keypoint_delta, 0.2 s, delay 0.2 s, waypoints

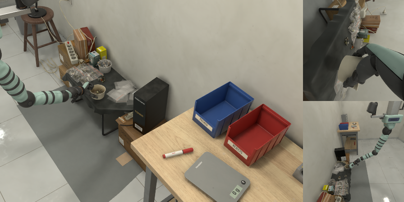R -315 1562 1646, 77 60 21, -27 0 96, 84, tips 15 0 126, 25 96 127, 5 100 126, -12 43 56, -28 40 51. Base. Camera 1649, 4 70 71, 100 -6 0

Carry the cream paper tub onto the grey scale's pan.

R502481494497500512505501485t501522501i499493501m500486500r500500500l500500500 B500500500
